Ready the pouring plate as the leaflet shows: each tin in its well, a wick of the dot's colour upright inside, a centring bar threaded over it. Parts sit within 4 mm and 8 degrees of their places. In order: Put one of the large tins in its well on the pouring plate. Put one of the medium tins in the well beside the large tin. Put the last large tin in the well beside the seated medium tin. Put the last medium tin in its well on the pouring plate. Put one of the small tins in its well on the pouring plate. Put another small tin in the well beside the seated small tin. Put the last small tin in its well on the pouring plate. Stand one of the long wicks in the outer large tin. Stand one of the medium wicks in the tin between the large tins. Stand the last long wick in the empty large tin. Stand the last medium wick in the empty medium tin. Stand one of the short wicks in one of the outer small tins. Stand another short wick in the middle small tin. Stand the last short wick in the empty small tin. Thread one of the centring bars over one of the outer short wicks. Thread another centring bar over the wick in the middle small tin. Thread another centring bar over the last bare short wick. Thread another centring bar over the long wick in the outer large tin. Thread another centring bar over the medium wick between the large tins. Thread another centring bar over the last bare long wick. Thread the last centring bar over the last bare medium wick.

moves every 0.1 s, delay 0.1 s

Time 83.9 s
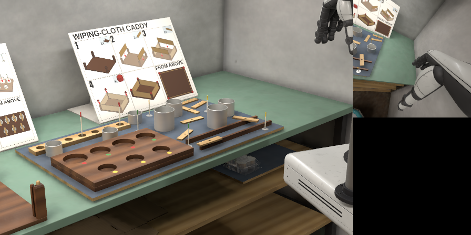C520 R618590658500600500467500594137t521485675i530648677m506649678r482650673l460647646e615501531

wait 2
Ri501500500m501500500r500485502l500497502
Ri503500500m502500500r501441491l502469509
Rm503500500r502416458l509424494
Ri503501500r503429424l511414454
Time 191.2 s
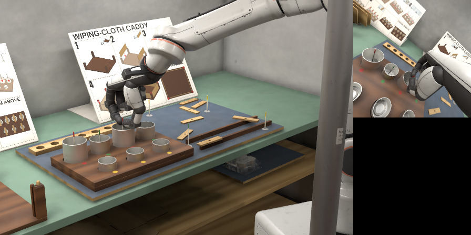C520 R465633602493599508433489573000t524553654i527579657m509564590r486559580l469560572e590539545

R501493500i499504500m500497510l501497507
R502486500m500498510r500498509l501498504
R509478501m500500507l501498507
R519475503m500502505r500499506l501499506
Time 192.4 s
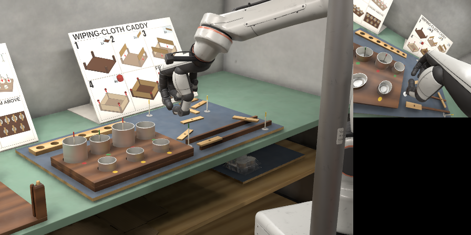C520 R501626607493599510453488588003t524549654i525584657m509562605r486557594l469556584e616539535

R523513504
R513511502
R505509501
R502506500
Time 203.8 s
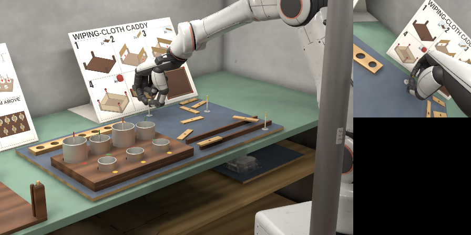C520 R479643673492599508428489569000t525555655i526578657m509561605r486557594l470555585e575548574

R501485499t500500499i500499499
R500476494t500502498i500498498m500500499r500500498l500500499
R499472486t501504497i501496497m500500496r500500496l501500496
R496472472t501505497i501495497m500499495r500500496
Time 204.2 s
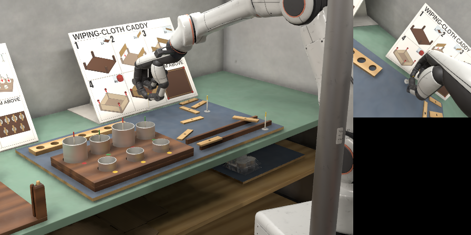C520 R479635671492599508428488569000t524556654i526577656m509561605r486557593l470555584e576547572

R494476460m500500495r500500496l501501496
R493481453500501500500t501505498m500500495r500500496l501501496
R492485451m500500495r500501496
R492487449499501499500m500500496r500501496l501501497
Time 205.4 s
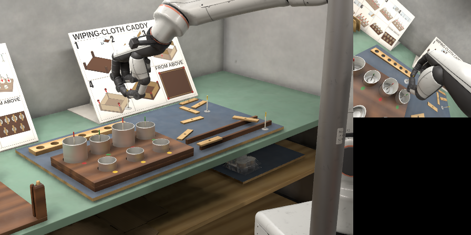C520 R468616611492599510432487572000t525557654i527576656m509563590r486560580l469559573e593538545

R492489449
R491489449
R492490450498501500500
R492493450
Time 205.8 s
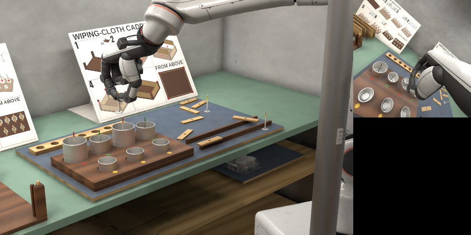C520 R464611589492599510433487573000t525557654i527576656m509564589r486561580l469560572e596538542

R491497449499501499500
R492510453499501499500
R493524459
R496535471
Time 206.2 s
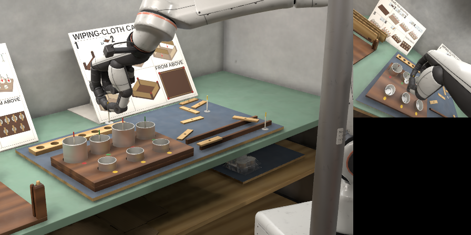C520 R460613569492599510435488575000t525557654i527576656m509564589r486561580l469560572e594538541

R498538484
R500530494
R501521498
R501511500
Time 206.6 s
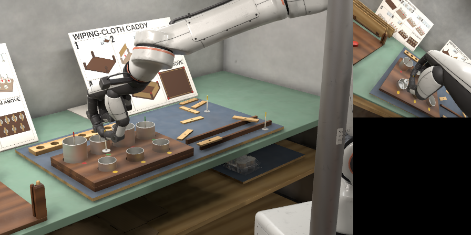C520 R459627562493599509434488575000t525557654i527576656m509564589r486561580l469560572e589539541

R501505500
R501502500
hold
hold
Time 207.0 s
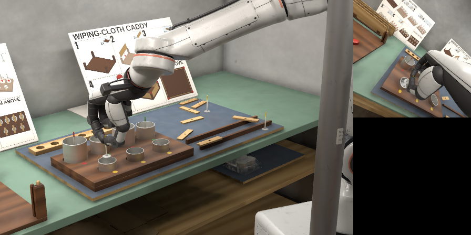C520 R459630562493599508434489575000t525557654i527576656m509564589r486561580l469560572e588539541

hold
hold
hold
R501499501
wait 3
R501508500
R501516501
R501520501
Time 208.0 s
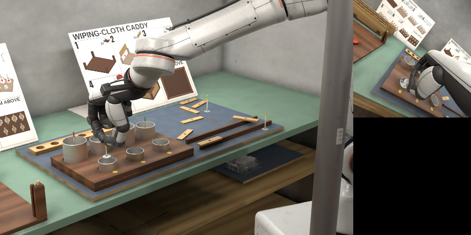C520 R459631562493599508434489575000t525557654i527576656m509564589r486561580l469560572e588539541

R501518500
R501513500
R501506500
hold
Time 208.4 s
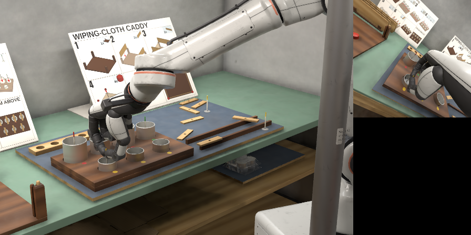C520 R459638562493599508434489575000t525557654i527576656m509564589r486561580l469560572e585539540

R501500500
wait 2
R501500500500499500500t500503499i500496499
R501499500500498500500t500501500i500499500
R501499501500498500500t500499500i500501500
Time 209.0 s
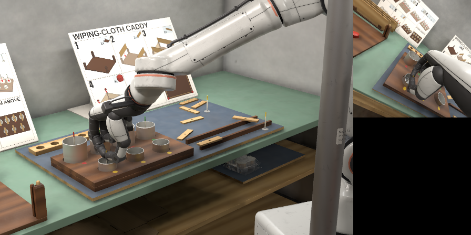C520 R459639562493599508434489574000t525557654i527576656m509564589r486561580l469560572e585539540

Ri500501499
Rt500498499i500502499
Rt500497500i500502500
Rt500494500i499506500m500499502r500499502l500499502
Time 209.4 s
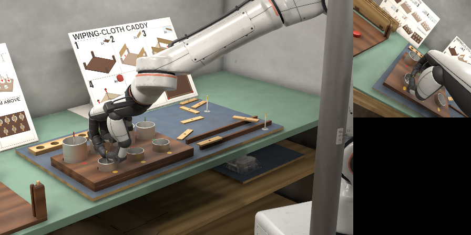C520 R459639562493599508433489573000t524555654i526578656m509564589r486561580l469560572e586539541

R501498500t500496501m500499508r500500505
R501491500m500497511r500499506l501497507
R502483501t500499501i500502501m500498510r500499504l502496506
R510477507t500499500m500500507r500496506l501498507
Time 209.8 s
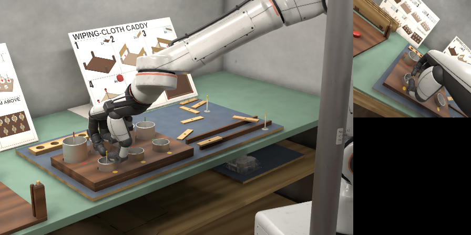C520 R459638562492599508433489573002t524550654i525584656m509562596r486561584l469558575e586539541

R519474515m500500503r500498506l500500504
R531481523500498500500m500501503r500498506l500501504
R539490528500497500500m499501503
R543497531500497500500r500500503l501500502
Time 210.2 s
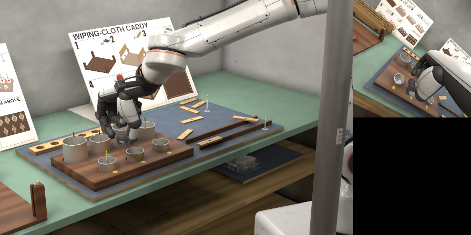C520 R467629568492599508432488572003t524549654i526585657m509561603r486557591l469556582e597538541

R543498532500497500500l501499501
R543499532500497499500
R543500532500498499500
R543500532500498499500
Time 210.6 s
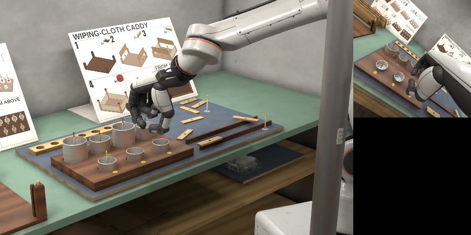C520 R485628581491599507428489568003t524549654i526585657m508562605r486557594l470556584e616539538

R543500532501498500500
R540500533501498500500
R538500535501498499500
R535500535501498499500
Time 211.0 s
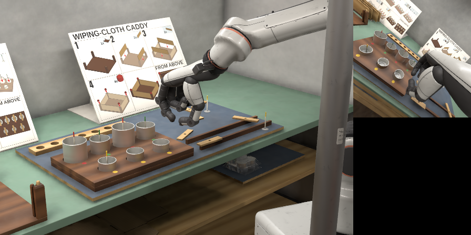C520 R503628595490599507426488566003t524549654i526585657m508562605r486557594l470555584e627543528

R534500535501498499500
R536500535501498499500
R537501533500498499500
R541501532500497499500
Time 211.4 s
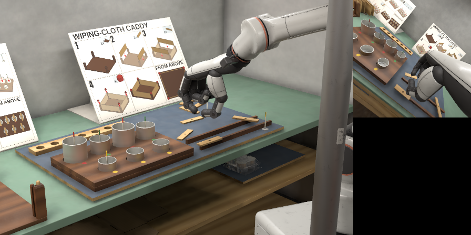C520 R518628610490599507423488563003t524549654i526585657m508562605r486557594l470555584e625544518

R545501529
R548501527501498499500
R548501526501497498500
R547501527500496498500
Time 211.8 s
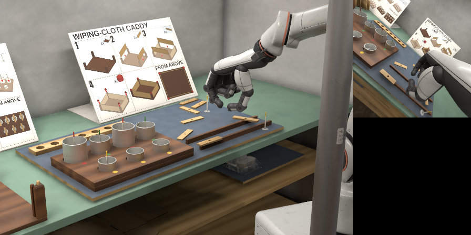C520 R537629623489599507421487560003t524549654i526585657m508562605r486557594l470555584e615544511

R547502528500496498500
R542505526500497498500
R538509525499498498500
R529512521
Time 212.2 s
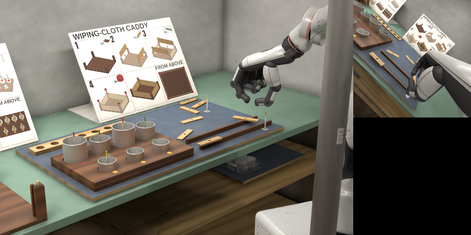C520 R557629634489599507418487556003t524549654i526585657m508562605r486557594l470555584e604541517

R518513513
R509511506
R503508502
R500504500
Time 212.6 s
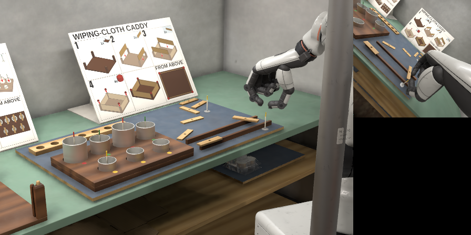C520 R566634641490599506417488555003t524549654i526585657m508562605r486557594l470555584e601539526

hold
hold
hold
hold
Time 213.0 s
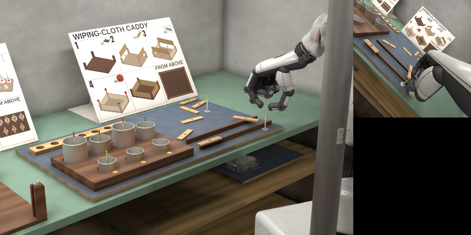C520 R566635641491599506417489555003t524549654i526585657m508562605r486557594l470555584e601539526

hold
R500500499
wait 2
R500501500
R500507500
R500513500
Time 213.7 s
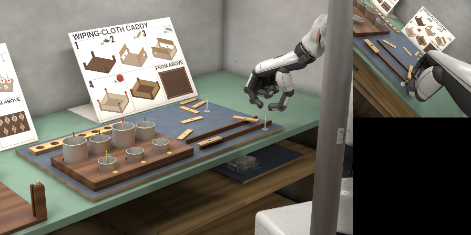C520 R566636641491599506417489555003t524549654i526585657m508562605r486557594l470555584e601539526

R500515500
R500514499
R501509499501500500500
hold
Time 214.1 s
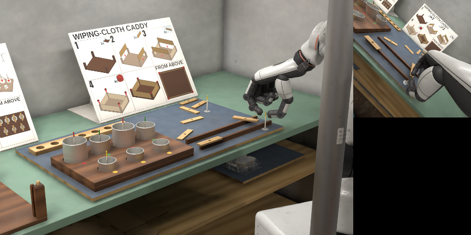C520 R566642641491599506417489555003t524549654i526585657m508562605r486557594l470555584e601539529

hold
hold
R500500500t500503500i500497500
R500501500t500505500i500495500
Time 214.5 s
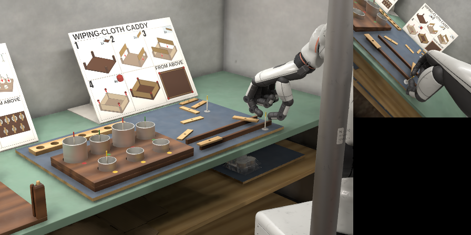C520 R566642641491599507417489555003t524549654i526585657m508562605r486557594l470555584e601539529

Ri500495499
Rt500504500i500494499
Rt500503500i500495500
R500498500t500503500i501495500
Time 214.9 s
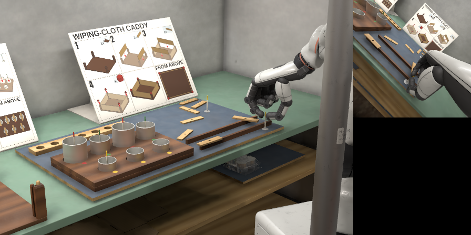C520 R566643641491599507417489555000t524555654i526580657m509562605r486557594l470555584e601539529

R501493500t500503500i501495500
R499486499t500499500i500499499
R492479494t500501499i500498498m500500499r500500499
R482477487t501504497i501496497m500500495r500500496l500501497
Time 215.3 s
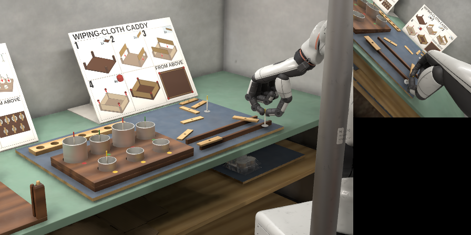C520 R565639640491599507417488555000t524555655i526577657m508562605r486557594l470555584e601539527

R471481478500502500500t501506497i501495497l501501496
R462487473500503500500m500500495r500500496
R456491472500504500500i500495498m500500496r500500496l501501496
R453494473500504501500m500500496r500500496
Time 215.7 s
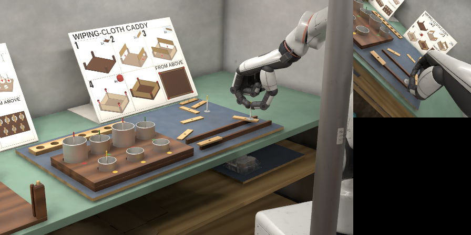C520 R551632631492599507419489558000t524557654i527576656m509562599r486557590l470556580e606542516

R453495475500504501500m500500496r500500496l500501497
R455496475500503501500m500500496r499501496l500501497
R457495475500503502500m500500496r499501496l500501497
R460495473500503502500m500500496r500501496l500501497
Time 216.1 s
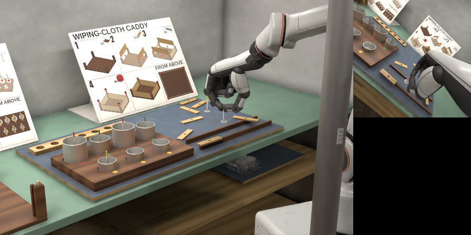C520 R531630620493599508423489563000t524557654i526576656m509562594r486558584l470558576e618544513

R463496472500502502500m500501496r500501497l500501497
R466497470500502501500
R468497469499503501500m500501498r499502498
R465496467499503501500
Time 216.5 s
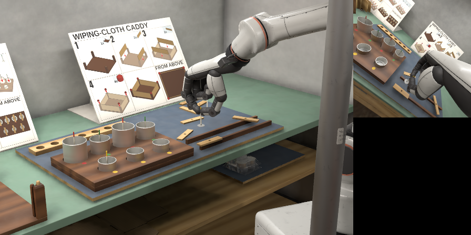C520 R515628608493599509426489566000t524557654i526576656m509563590r486558581l469559573e626544520

R464496467499503501500
R461495466499503501500i501496498r500502499
R459496468499504501500
R457497468499504501500
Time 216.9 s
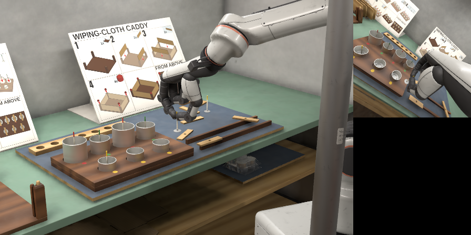C520 R499626593493599509429489570000t524557654i526576656m509564589r486561580l469559572e626542531

R457498469499504501500
R460500471500504501500
R465504474
R475508482499501501500
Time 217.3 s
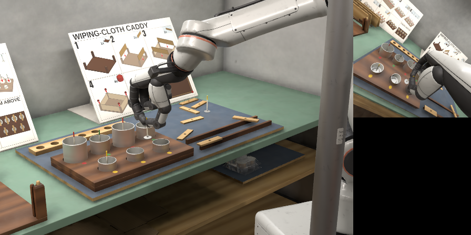C520 R481626580493599510434488574000t524557654i527576656m509564589r486561579l469559572e612538540

R486510490
R495508496
R500505500
hold
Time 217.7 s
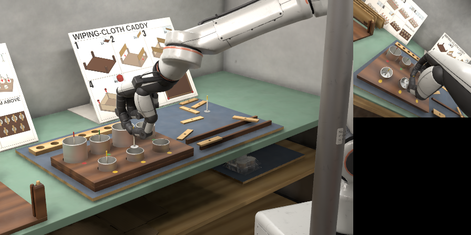C520 R474630576493599509435488575000t524557654i527576656m509564589r486561579l469559572e603538541

R501500500
hold
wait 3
R502500501
hold
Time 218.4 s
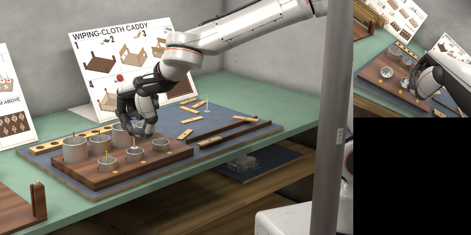C520 R475630576492599509435488575000t524557654i527576656m509564589r486561579l469559572e603538541

R501499501
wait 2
Rt502505498
R501504500
R501511500
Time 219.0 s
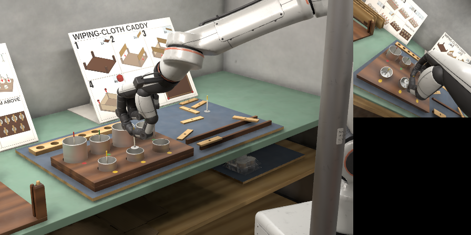C520 R475630576492599509435488575000t524557654i527576656m509564589r486561579l469559572e603538541

R501517500
R501518500
R502515500
R501509500
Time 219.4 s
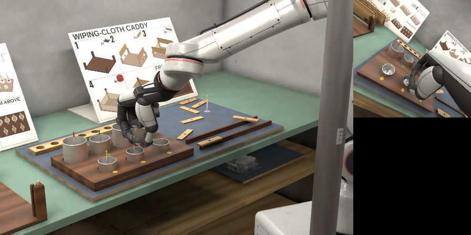C520 R475637576493599509435488575000t525557654i527576656m509564589r486561579l469559572e601538541

R501504500
hold
hold
hold
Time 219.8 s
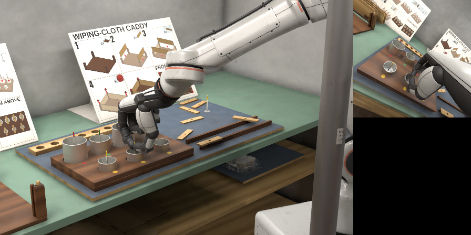C520 R475639576492599509435488575000t525557654i527576656m509564589r486561579l469559572e600538541

R501499500500498500500t500503499i500498499
R501499500500497500500t500500499i500499500
Rt500499500i500501500
Rt500498500i500502500
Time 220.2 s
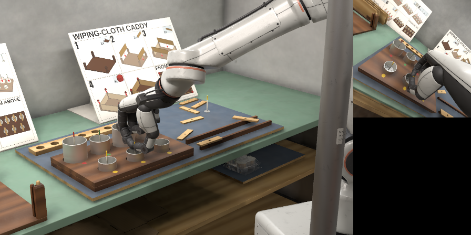C520 R475639576492599509433488573000t525556654i526576657m509564589r486561579l469559572e600538541

Rt500498500i500503500
Rt501497500i500503500
Rt500495500i499506500m500499506r500497504l501498503
R500498501m500498510r500496505l501496505
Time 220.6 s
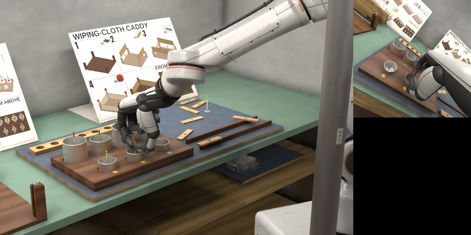C520 R475639576492599509433488573000t525553654i526580657m509564589r486561580l469559572e601538541

R500492501m500497511r500497509l500499506
R501483501m500500508r500499506l500499504
R504471505m500501506
R507464512m500500503r500500503l500500502
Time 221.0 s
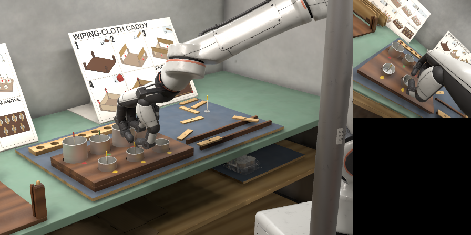C520 R475635577492599509433488573002t524549654i525584657m509561602r486557588l469556579e602538541

R513473526500499500500m500500503r500500503l501500502
R519490540r500500503l501500502
R523499548r500500503l501500502
R523500548500499500500l500500503
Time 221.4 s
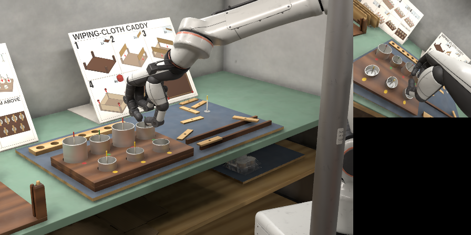C520 R481626590492599508432489572003t524549654i525584657m509561605r486557592l470556581e609538540

R524501548
R524501548
R524501548501500500500l501499501
R524501548
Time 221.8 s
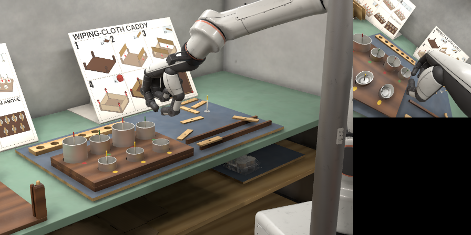C520 R491626610492599507431489571003t524549654i525584657m509561605r486557593l469556584e610538537

R524501548501500500500
R524501549501499500500
R524502548
R523501548502500500500
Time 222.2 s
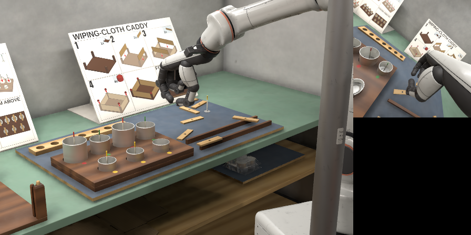C520 R501627631492599507430489570003t524549654i525584657m509561605r486557594l470555585e605538538

R524501548
R524501548501500500500
R524502547501499500500
R524502548
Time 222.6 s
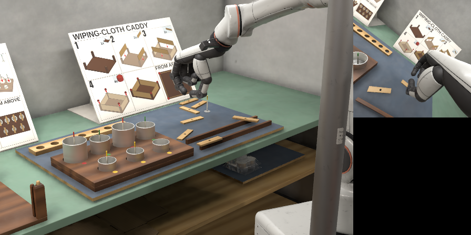C520 R511628652492599507429489570003t524549654i525584657m509561605r486557594l470555585e599538544

R523501547
R523502547501500500500
R521504543
R519508538
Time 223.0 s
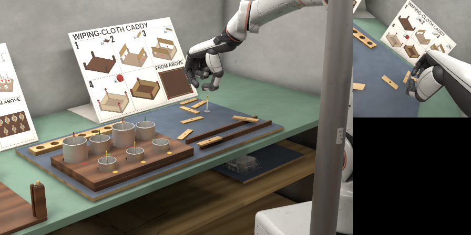C520 R521629673492599507428489569003t524549654i525584657m509561605r486557594l470555585e594539556

R512511524501500500500
R507513511
R502510502
R501506499
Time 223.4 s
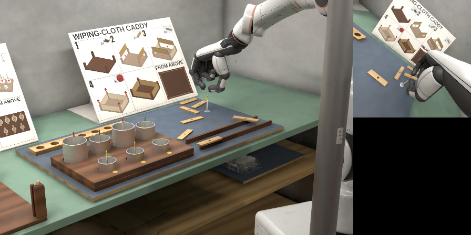C520 R526634682492599507428489569003t524549654i525584657m509561605r486557594l470555585e592542566

hold
hold
hold
hold
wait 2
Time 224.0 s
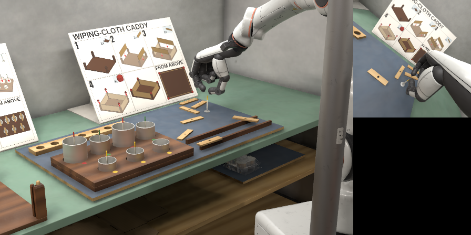C520 R526635682492599508428489569003t524549654i525584657m509561605r486557594l470555585e592542566

hold
R500499499
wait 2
R501499499
hold
R501502499
R501508499
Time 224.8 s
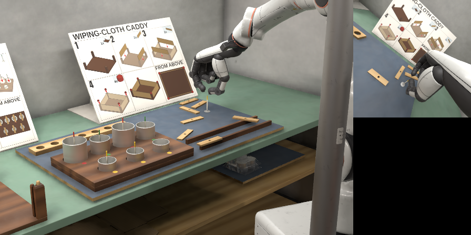C520 R525635682492599508428488569003t524549654i525584657m509561605r486557594l470555585e592542566

R501514499
R501515499
R501512499
R501505499
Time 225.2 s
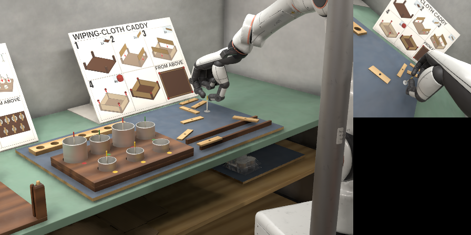C520 R526641682492599508428489569003t524549654i525584657m509561605r486557594l470555585e592542568

hold
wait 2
Rt500504501i501495500
R501500500
Rt500504501i500495500
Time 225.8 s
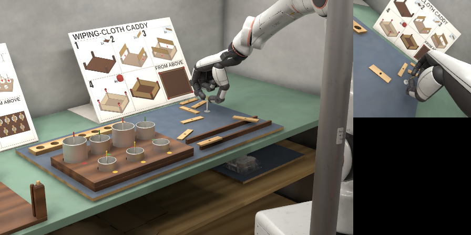C520 R526642682492599508428489569001t525550654i526584657m509561605r486557594l470555585e592543568

R500500499t500504500i500494500
R500499499t500504500
R501498499t500504499i501495499
R501492499t500500499i500498499
